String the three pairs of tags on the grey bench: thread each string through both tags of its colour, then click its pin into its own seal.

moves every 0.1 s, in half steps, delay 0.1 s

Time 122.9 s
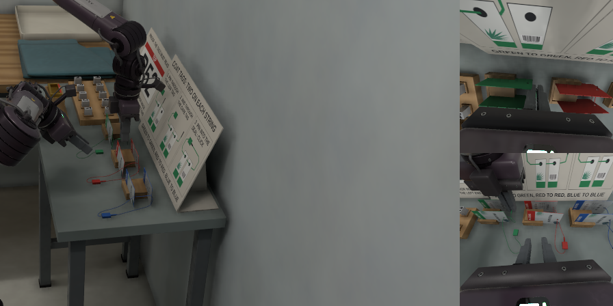C530 R445751669564571530543500410021e420688566 L466759696500600500530500405003e402661719

L526514504
L525516508e507530419
L519516507e499534416
L511510504e496526440
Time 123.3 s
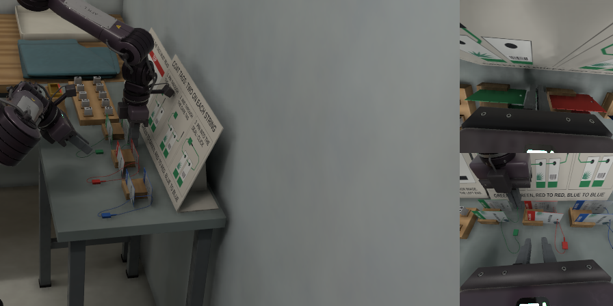C530 R445751669564571530543500410021e420688566 L472763697500600500530500405003e403667704

R497498501 L501508503e496514473
L495506502e499506493
L490506503500500500514e500504500
L492502503500500500507
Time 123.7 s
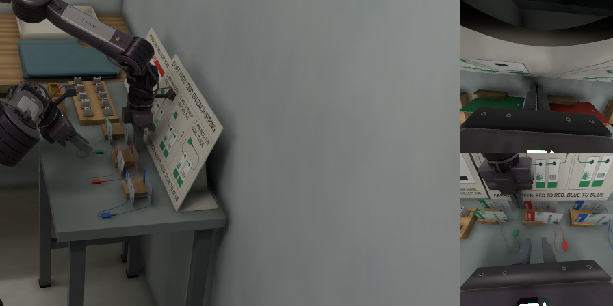C530 R445751669564571530543500410021e420688566 L474765697500600500530500405003e402668701

hold
hold
R497500501
L490496503500500500497
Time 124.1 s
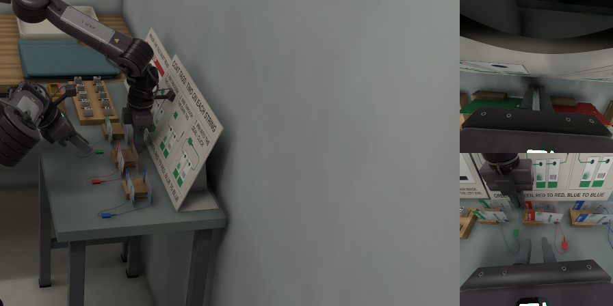C530 R445751669564571530543500410021e420688566 L474765697500600500530500405016e402669701

hold
hold
L493498501500500500497
L491494501
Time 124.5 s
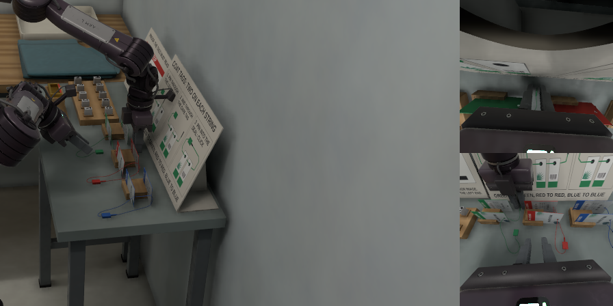C530 R445751669564571530543500410021e420688566 L474765697500600500530500405014e402669701

L484492498
L469494496
L462496491
L473494493
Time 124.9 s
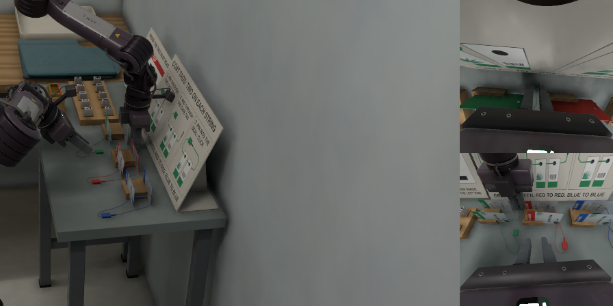C530 R445751669564571530543500410021e420688566 L470765696500600500530500405011e403665712

hold
hold
L496500499500500500503
hold
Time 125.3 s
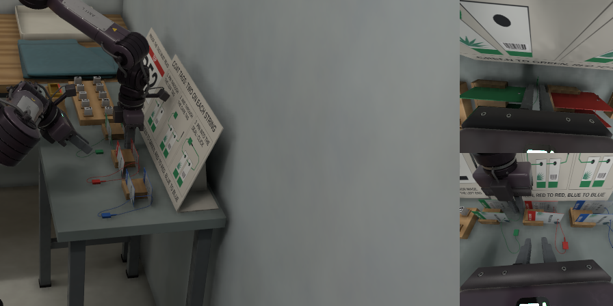C530 R445751669564571530543500410021e420688566 L468764695500600500530500405011e402664714

hold
hold
L496498500500500500497
hold
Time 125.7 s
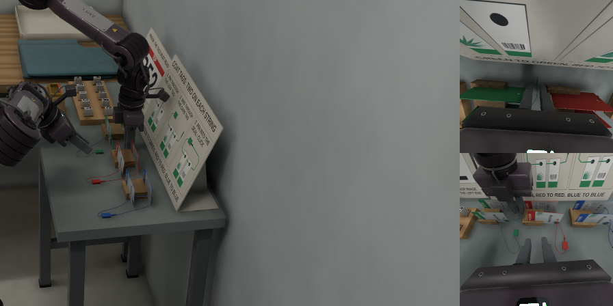C530 R445751669564571530543500410021e420688566 L468764695500600500530500405014e402664713

hold
hold
L495496502
L493496501
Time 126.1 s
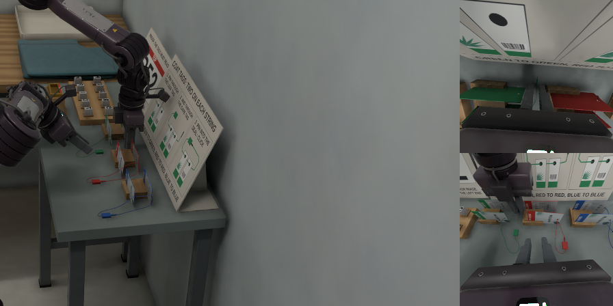C530 R445751669564571530543500410021e420688566 L468764695500600500530501405011e402664714

hold
hold
L495498502498500499503
hold
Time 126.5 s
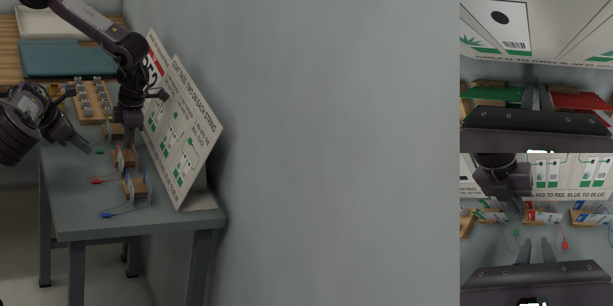C530 R445751669564571530543500410021e420688566 L468764695500600500530500405011e402664715

hold
hold
L496498500500500500503
L496498500500500500497
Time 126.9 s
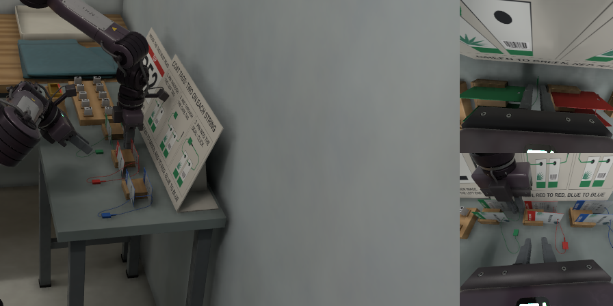C530 R445751669564571530543500410021e420688566 L468764695500600500530500405014e402664715

hold
hold
L498500499
L500504500
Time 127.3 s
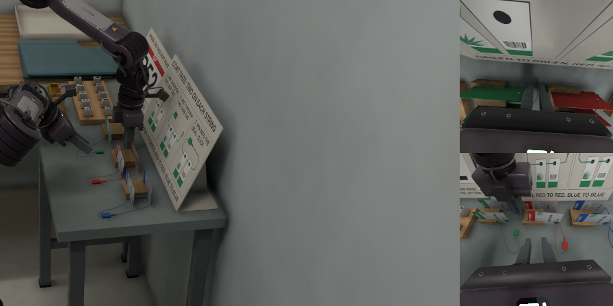C530 R445751669564571530543500410021e420688566 L468764695500600500530500405011e402664714

L500506500
L497504501
L496500500501500498503
hold
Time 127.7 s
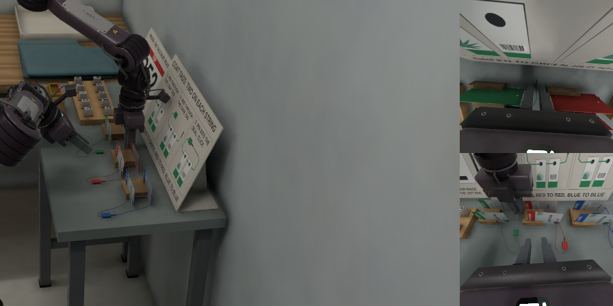C530 R445751669564571530543500410021e420688566 L468765695500600500530500405011e402665713

L496500500500500500500
L496500500500500500497
hold
L496500499500500500497
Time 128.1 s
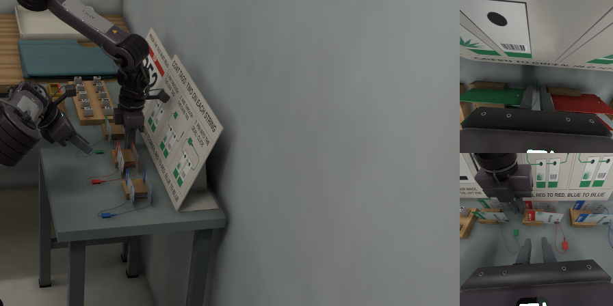C530 R445751669564571530543500410021e420688566 L468765695500600500530500405014e402665713

hold
hold
L495500502500500500497
L496500500498500499497
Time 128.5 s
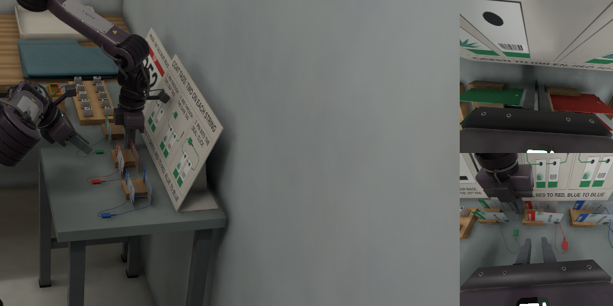C530 R445751669564571530543500410021e420688566 L469765695500600500530500405011e402665712

hold
hold
hold
L494498500500502500497
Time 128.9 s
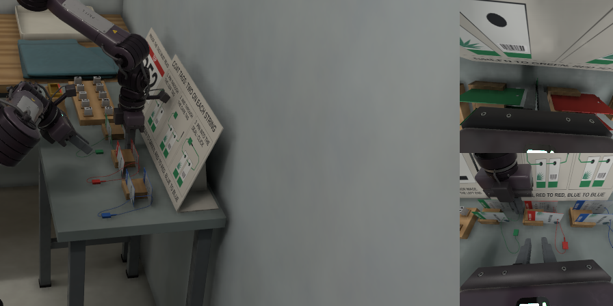C530 R445751669564571530543500410021e420688566 L469765695500600500530500405003e402665713

L494490500500506500500
L492480499500512500500
L486470499500518500497
L479468498500524500500
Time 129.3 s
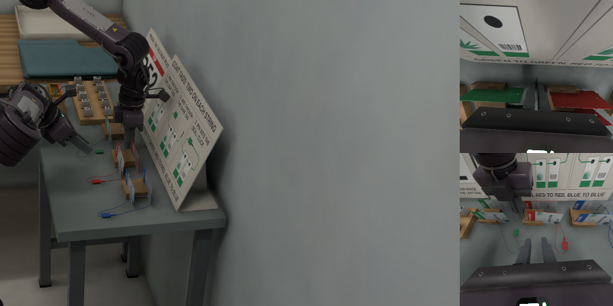C530 R445751669564571530543500410021e420688566 L468763695500600500523500403000e402662717

L481478499500522500500
L487492499500512500500
hold
L497498501
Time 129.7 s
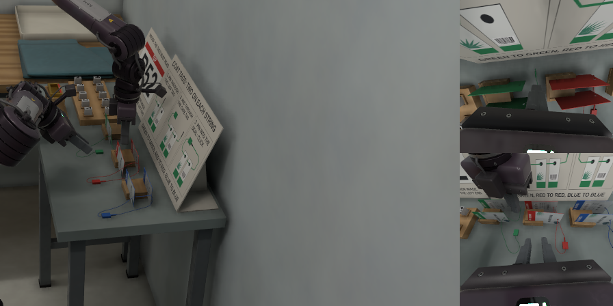C530 R445751669564571530543500410021e420688566 L465759694500600500511500401000e402659720

L497500501500494500510
L502504501500480500500
L507508503500470500500
L509510504500480500500
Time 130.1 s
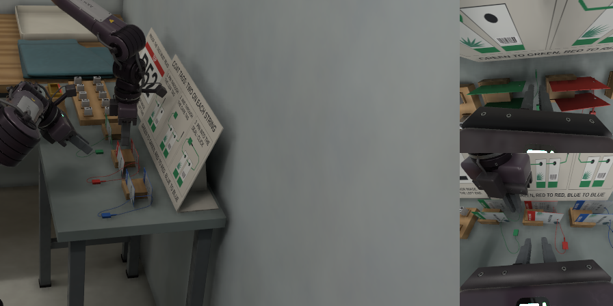C530 R445751669564571530543500410021e420688566 L466760694500600500521500402010e402661718

L506510502
L501506503
hold
hold
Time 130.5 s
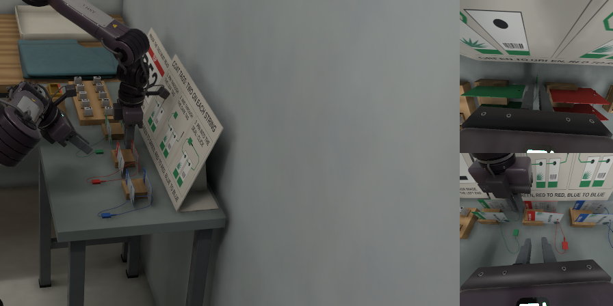C530 R445751669564571530543500410021e420688566 L468762695500600500526500404010e402663715

hold
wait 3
L497510501498496499500
L499520502498492499500
L497516501
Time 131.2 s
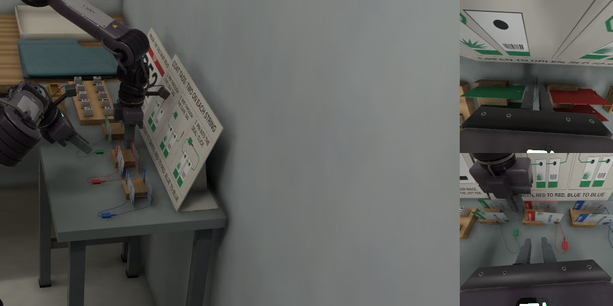C530 R445751669564571530543500410021e420688566 L468764695500600499529499404010e402665714

L497506501
hold
L496500500
L496500500501500498497
